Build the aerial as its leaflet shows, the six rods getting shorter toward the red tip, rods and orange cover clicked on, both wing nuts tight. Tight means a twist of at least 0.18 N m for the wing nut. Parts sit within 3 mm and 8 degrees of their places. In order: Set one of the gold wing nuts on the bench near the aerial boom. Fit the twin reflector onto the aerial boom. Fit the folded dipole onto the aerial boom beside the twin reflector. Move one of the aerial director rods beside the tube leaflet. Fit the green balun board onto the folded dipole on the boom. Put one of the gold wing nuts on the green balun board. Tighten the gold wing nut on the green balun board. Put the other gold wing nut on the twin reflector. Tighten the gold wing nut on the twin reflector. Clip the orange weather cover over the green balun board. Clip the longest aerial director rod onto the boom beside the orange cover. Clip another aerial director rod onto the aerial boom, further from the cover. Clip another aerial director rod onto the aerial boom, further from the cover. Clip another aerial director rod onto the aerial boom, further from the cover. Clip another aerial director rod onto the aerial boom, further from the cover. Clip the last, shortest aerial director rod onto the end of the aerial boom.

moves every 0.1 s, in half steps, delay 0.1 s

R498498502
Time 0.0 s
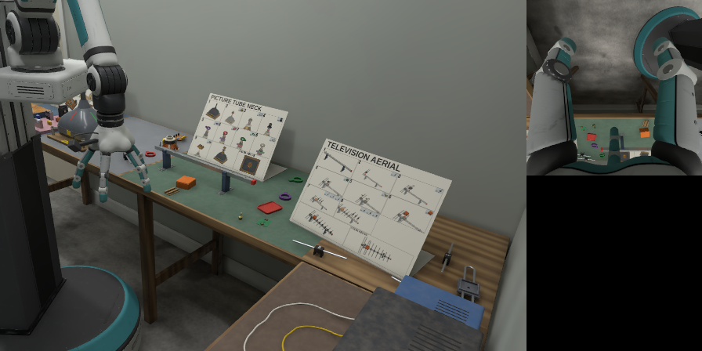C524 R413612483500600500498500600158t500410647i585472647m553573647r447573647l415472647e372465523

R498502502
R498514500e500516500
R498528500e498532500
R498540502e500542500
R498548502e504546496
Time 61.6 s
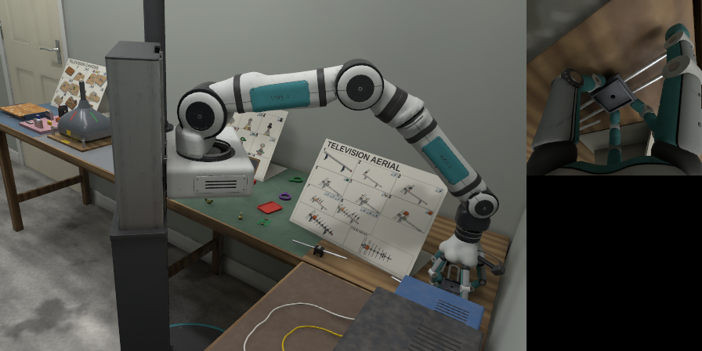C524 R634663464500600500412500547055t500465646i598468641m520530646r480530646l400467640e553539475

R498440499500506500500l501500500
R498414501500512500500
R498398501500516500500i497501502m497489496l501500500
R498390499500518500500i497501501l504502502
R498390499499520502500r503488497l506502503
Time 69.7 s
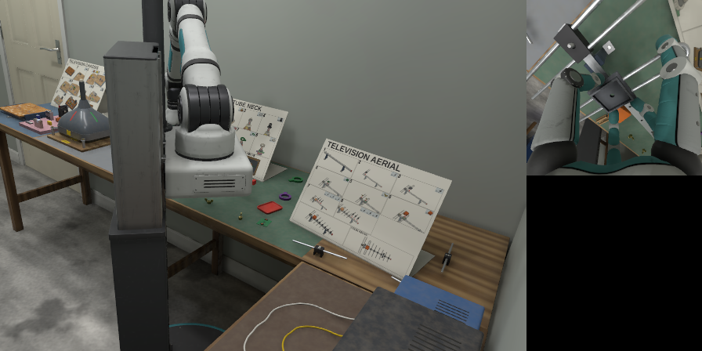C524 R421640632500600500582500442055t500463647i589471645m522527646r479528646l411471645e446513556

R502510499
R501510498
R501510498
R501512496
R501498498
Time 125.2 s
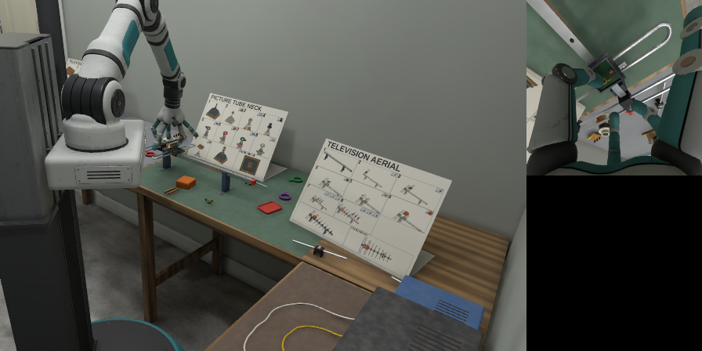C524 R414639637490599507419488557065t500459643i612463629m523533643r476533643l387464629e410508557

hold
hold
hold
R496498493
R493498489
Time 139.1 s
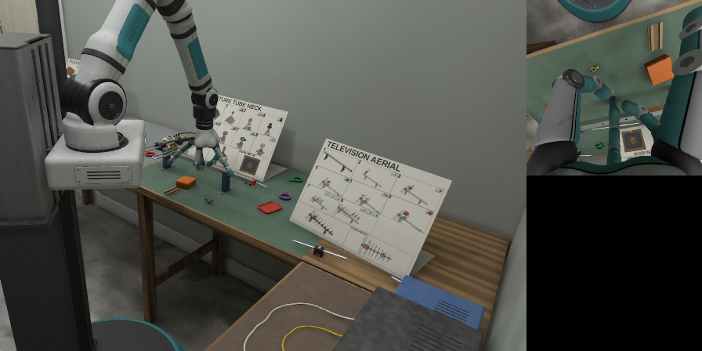C524 R459642575500600502527498596023t500479632i612464629m511516632r489515632l388463630e431492532

R518562468498508499500t500501501i500499500m501500501r500501501l500500499
R507552485498504499500i501500499
R500530494r499502501l496499497
R499510498r499501500l498500499
Rl499500500
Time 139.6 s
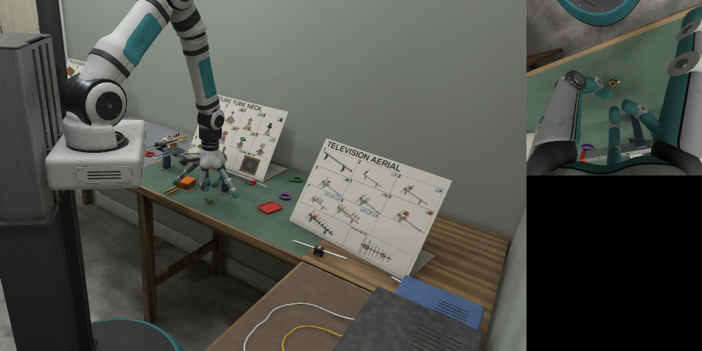C524 R462655568500600500531500595023t500480633i612464630m512515633r489516633l388463629e438499537

hold
hold
R500518494
R500538492500498500500
R500548494
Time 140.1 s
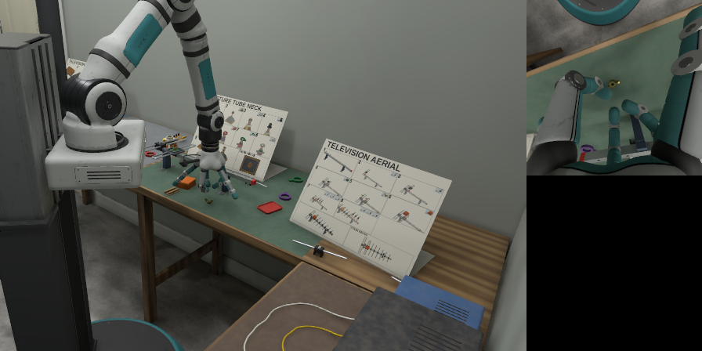C524 R462657568500600500531500595023t500480633i612464629m512516633r488516633l387463629e439500538

R499548498
R499540498
R499530498
R499516498
hold
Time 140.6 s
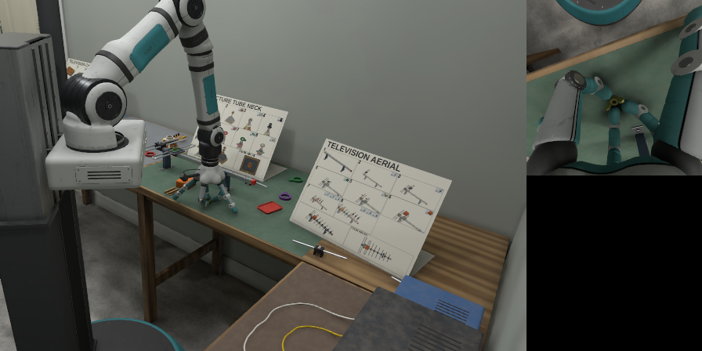C524 R462669568500600500530500595023t500480633i612464629m512516633r488516633l387463629e444509544

Rt500499500
R499502498500498500500m500501501
Rt500499501r500500501
hold
Rt500501501m499500501r501500501
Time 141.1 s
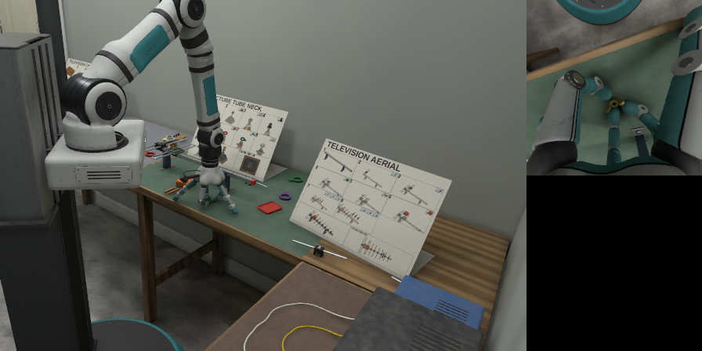C524 R462670568500600500530500596023t500481632i612464629m512515632r488516632l387463629e445509544

R499500498t500504501m497497501r503497501
hold
R499500498t500505500m497496500r503496500
Rt500505500m497496500r503496500
R497498495t500505500m497496500r503496500
Rt500505500m497496500r503496500
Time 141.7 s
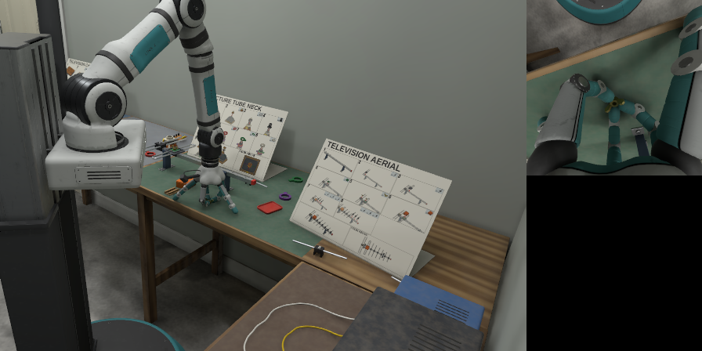C524 R463669568500600500530500596011t500487633i612464629m508511633r492511633l387463629e444509544

R499500498t500501499m499499499r500499499
Rt500502497i497501502m498498497r501498497l502500501
R499500498t500503496i494502505m498497496r502498496l505502505
Rt500504497i494502505m498497497r502497497l506502505
Ri494502504m498497498r502498499l506502505
Ri494502505l506502505
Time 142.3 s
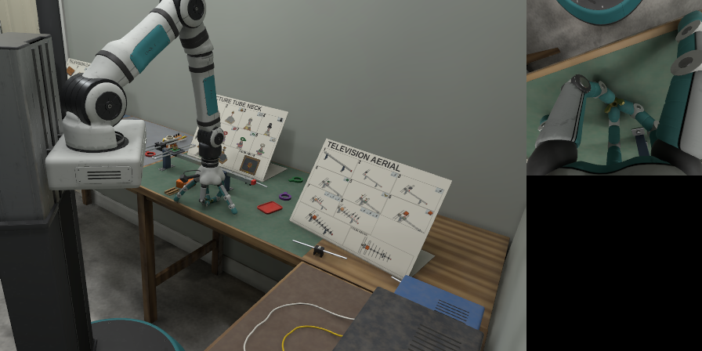C524 R462670568500600500530500596009t500488632i608465633m507510632r492510632l392465633e444509544

Ri494502504l506502505
hold
R498494499i494502504r502497498l506502505
R498472499502498499500
R498444499502494499500t500503498l503501502
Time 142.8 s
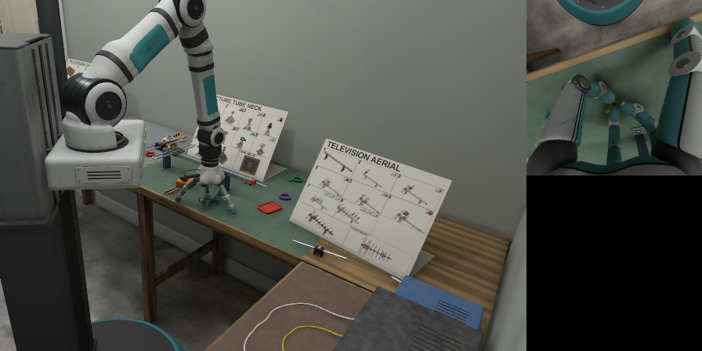C524 R462668568500600500529500596009t500488632i602467637m507510632r492511632l396466637e443507543

R496416501500486500500i496501503
R489402507500478500500
R477404528500472500500i496501503
R463418547498468499500i495501503
R449444564500466500500
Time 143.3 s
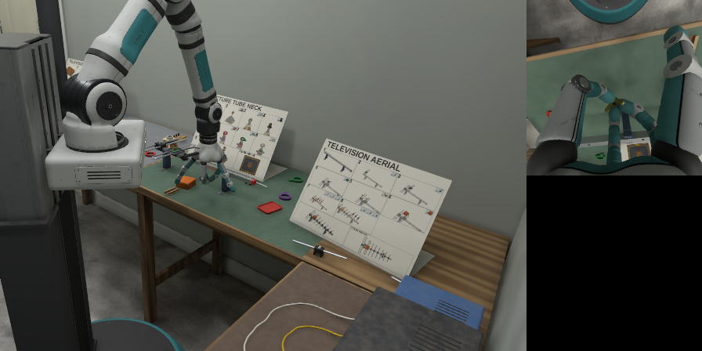C524 R459645572501600500510500599009t500488632i597469641m507510632r492510632l402468641e430491532

R439468576499464502500
R434484580499464502500
R433492582500462500500
R433496582500460500500
R433496582501460502500
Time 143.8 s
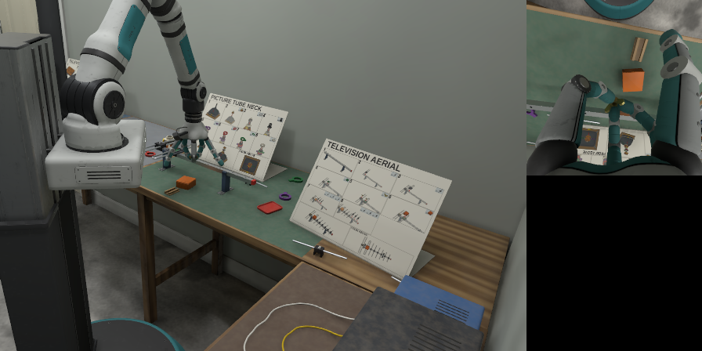C524 R442638594501600499475501597009t500488632i594469643m507510632r492510632l402468641e419493540

R433496582501462502500
R433494582502462501500
R433494582502462501500
R433496582502464501500
R433496582502466501500
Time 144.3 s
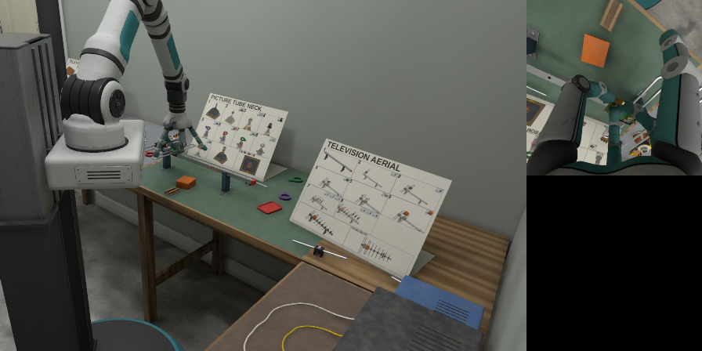C524 R425638616500600500444501583009t500488632i594469643m507510632r492510632l402468641e412499548

R433496582500468500500
R436496581500470500500
R439500578501474502500
R450510562501480502500
R464516541502488501500
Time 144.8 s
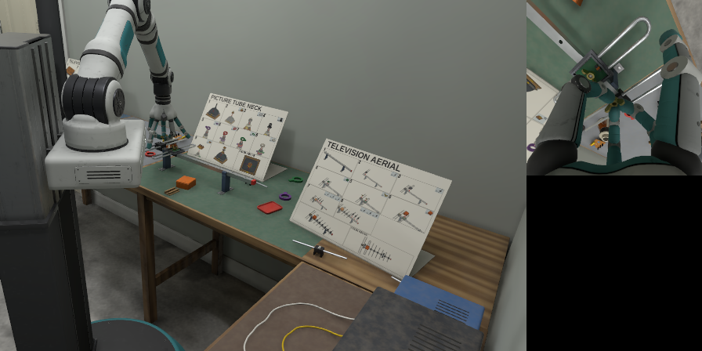C524 R406638641500600499421501561009t500488632i594469643m507510632r492510632l402468641e403513562

R483512520
R497504503502498501500
R501502496
R501500498
hold
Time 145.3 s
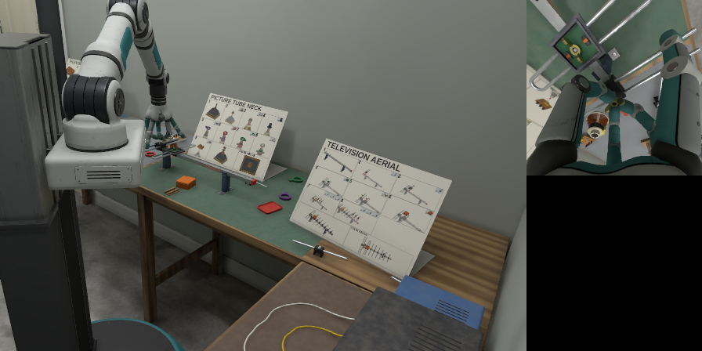C524 R402640645500600500418500557009t500488632i594469643m507510632r492510632l402468641e402516563

hold
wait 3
R501502498
R501506498
R501508498
R501508498
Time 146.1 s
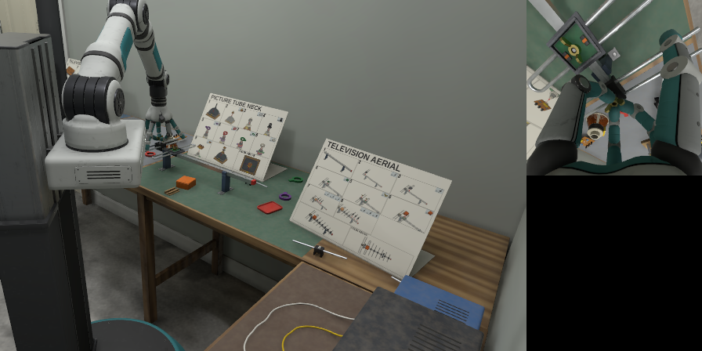C524 R402642645500600500418500558009t500488632i594469643m507510632r492510632l402468641e402517564

R499508498
R499508498
hold
R501500498
hold
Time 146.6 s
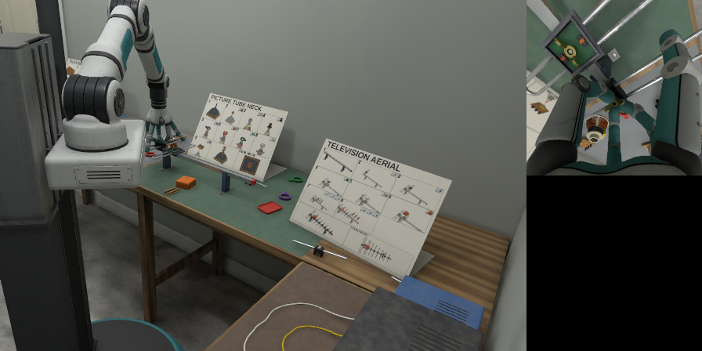C524 R402644645500600500418500558009t500488632i594469643m507510632r492510632l402468641e402518565

hold
Rt500502499m499498499r501499499l498499499
Rt500501500m500499500r500499500l499500500
Rt500499500m500501500r500501500
Rm501501500r499501500
Rt500499500r499501500
Rt500498500i501500499m501501500r499501500l498499499
Rt500496500m502503500r498503500
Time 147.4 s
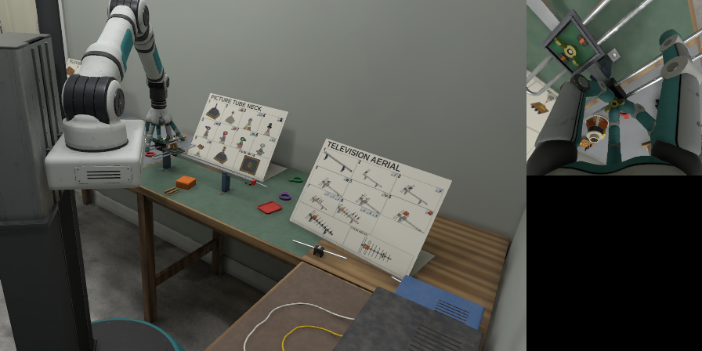C524 R402644645500600500418500558012t500486633i594469643m508511633r491512633l403469642e402518565

hold
Ri508497496l493498495
Ri510497494l492497494
R501496498t500497500i512496492m502502500r498502500l490497492
R501494498t500496500i511497492m503504500r497504500l492497493
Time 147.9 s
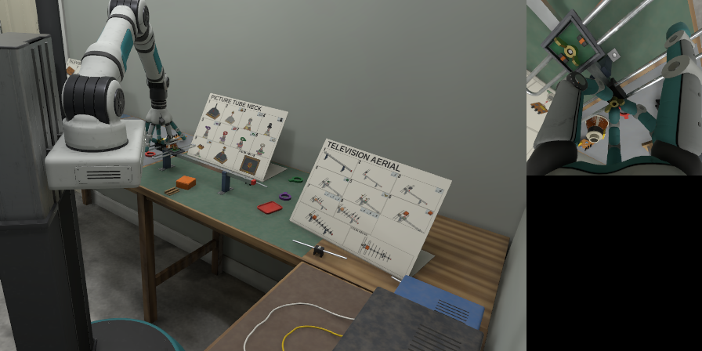C524 R402644645500600500418500558019t500482633i602467638m510514633r490514633l396466637e402518565

R499492498t500497500i509497493m502502500r498502500l493498494
R499492498t500495500m503504500r497504500l494498494
R499492498502500501500t500498500i503499497m501502500r499502500l496499496
R498492499501500502500t500495500m503504500r497504500l497499497
R496490501503500503500t500499500m501502500r499502500l496499496
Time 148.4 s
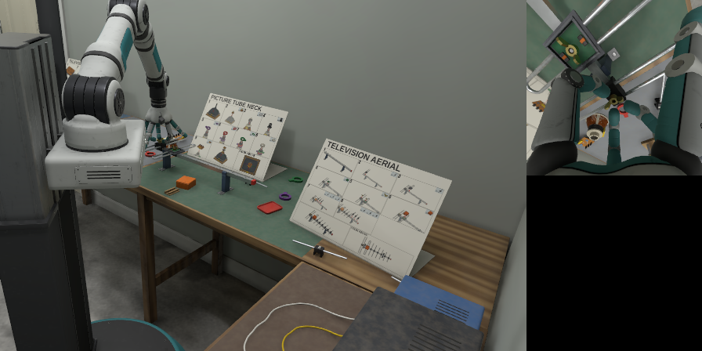C524 R402642645499600501418499558030t500476633i611464631m514519633r486519633l391465632e402517564

R495490503503500503500t500495500i503499497m503504500r497504500l496499496
R493490502501500502500t500498500m501502500r499502500
R495492503501500502500t500495500m503504500r497504500l496499496
R495492503503500505500t500499500m501502500r499502500
R495492503t500496500m503504500r497504500
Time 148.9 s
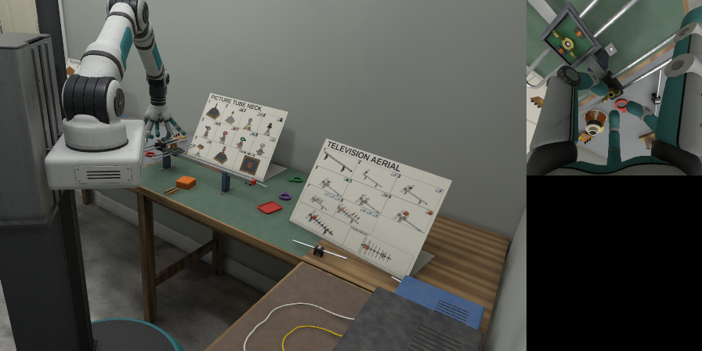C524 R400640647497600502418496557040t500472633i612464630m516523633r484523633l390465632e402516563

R494492500503500503500t500498500m501502500r499502500
R493494502503500503500t500495502m503504502r497504502
R495492503503500503500t500498500m501501500r499501500
R495492503t500496504m503504504r497504504
R494492500501500502500t500498502m502502502r498502502
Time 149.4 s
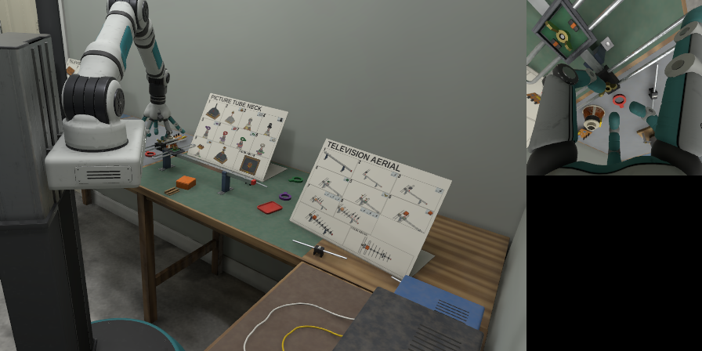C524 R399639648494600505418492557049t500467634i612463630m519526634r481526634l389464631e402515563

R493492502503500505500t500496505m503505506r497505506
R493492502503500505500t500498502m501502502r499502502
R493492504t500496504m503504505r497504505
R493494504501500502500t500493508m504505508r496505508
R496496501t500491508m505506508r495506508
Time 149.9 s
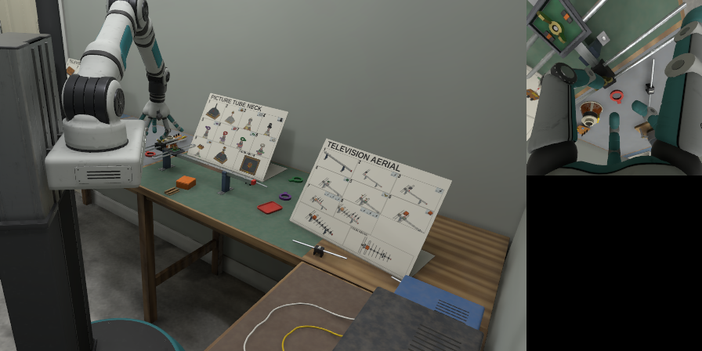C524 R397637649490599507419488557063t500461641i612463630m524533641r476533641l389464631e402514562

hold
hold
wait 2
R498498493
R493498489
R485498489
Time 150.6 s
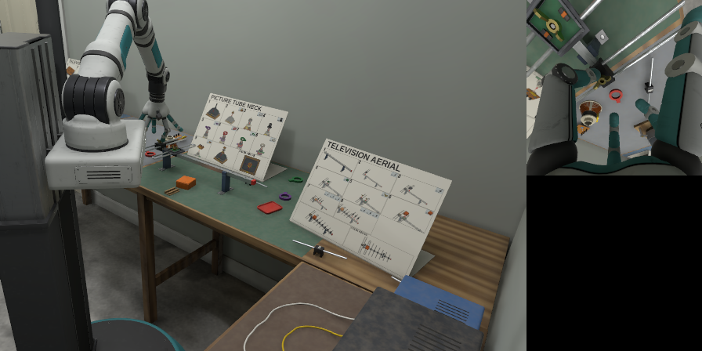C524 R396637649490599507419488557075t500454647i612463630m527537647r473537646l389464631e402514562

R478498491
R472500502
R474500515
R482500524t500502500
R493498529
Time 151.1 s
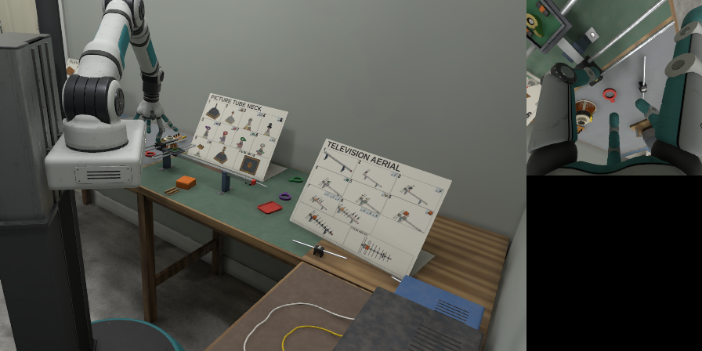C524 R391637649490599507419488557077t500452647i612463630m527537647r473537646l389464631e399514562

R510498528t500505499
R526496525
R534496510
R536500492
R528500477t500498501
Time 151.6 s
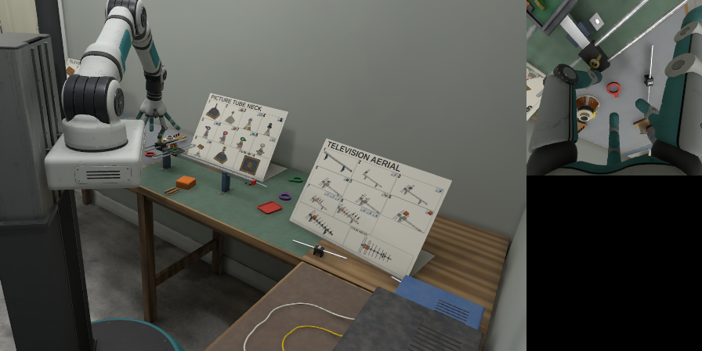C524 R393637655490599506419488558072t500458646i612463630m527537647r473537646l389464631e401519565

R516500467t500496501
R500500465t500493502
R485500468500500500500t500491502
R473500477t500489502
R467502484t500488502i501500499
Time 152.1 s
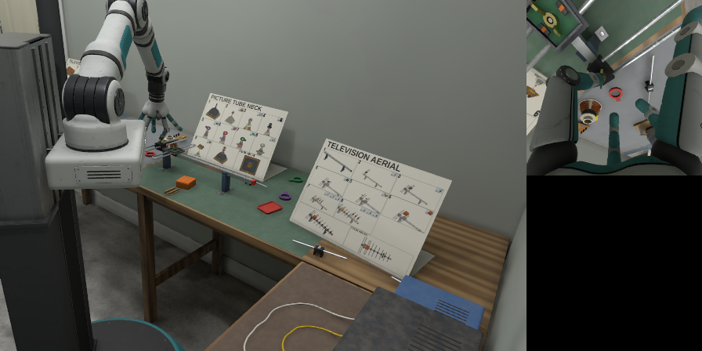C524 R395637650490599508419487557070t500462645i612463630m527537647r473537646l389464631e402514562

R468504495t500489502
R472506504t500492502
R484508512
R501510517t500501500
R519508514t500505500
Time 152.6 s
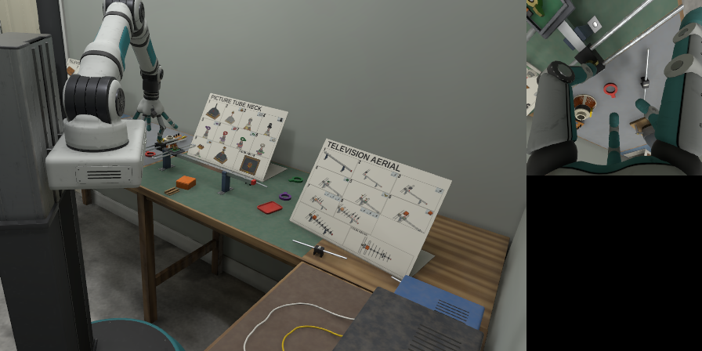C524 R390636653491599507418489556081t500445648i611464631m527537647r473537646l389464631e399518564

R531506509t500507500
R536506498t500505500
R536504490t500502500
R527504481
R512502474t500493502
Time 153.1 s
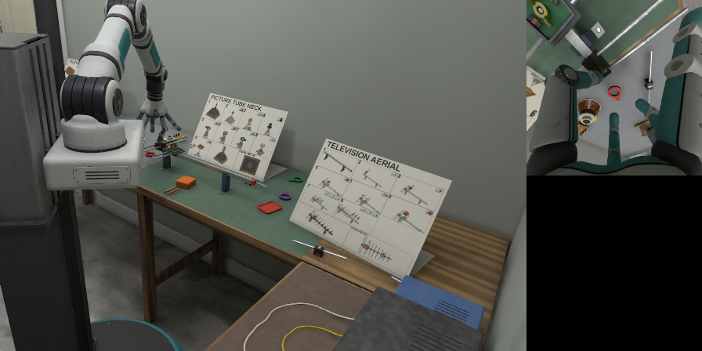C524 R394637652490599506420489559070t500461645i611464631m527537647r473537646l389464631e401517564

R494500473t500488503
R479500481t500487503
R470500497t500496500
R472498510t500501499
R483498522
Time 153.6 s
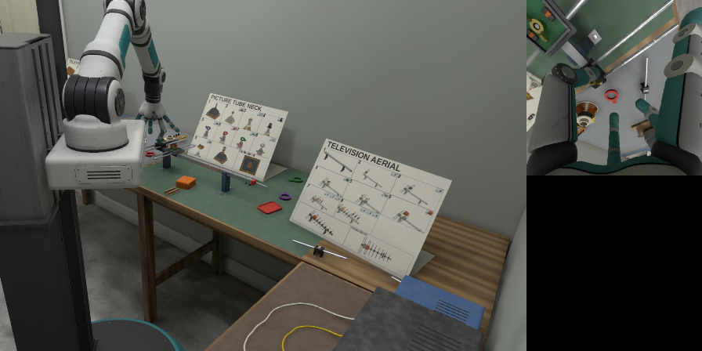C524 R391638649490599507419488558076t500452647i611464631m527537647r473537646l389464631e399514562

R497498530t500504499
R512498529t500505499
R527496527t500505500
R534498510
R535500494
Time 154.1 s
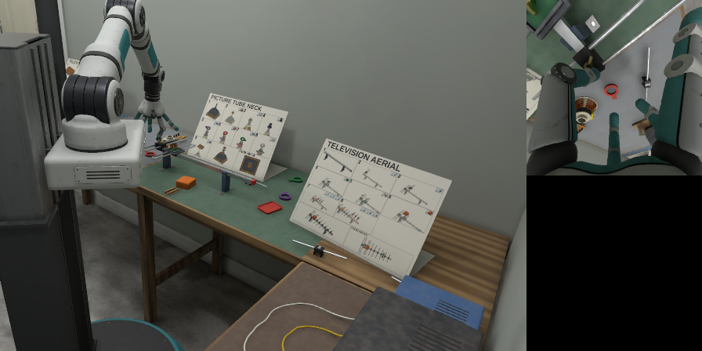C524 R392637655490599507419488558073t500457646i611464631m527537647r473537646l389464631e401519565

R528500477
R516500467t500495501
R498500464t500493501
R485500468t500492501
R473500479t500492501
